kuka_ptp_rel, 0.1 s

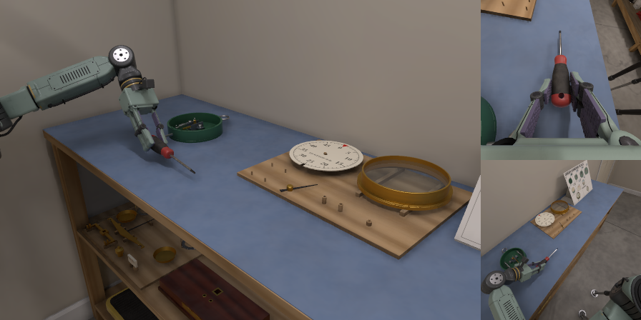R joints -83 77 77 99 57 96 62, 634 128 53, -8 -70 -71, -99 -5 15, 32. Torso joints 618. Base. Camera 201 -767 444, 56 71 -42, 77 -63 -3

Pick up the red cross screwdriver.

PTP_REL {A1 1.06, A2 0.93, A3 -2.13, A4 -1.66, A5 2.14, A6 0.05, A7 5.49}
GRIP(28.8)
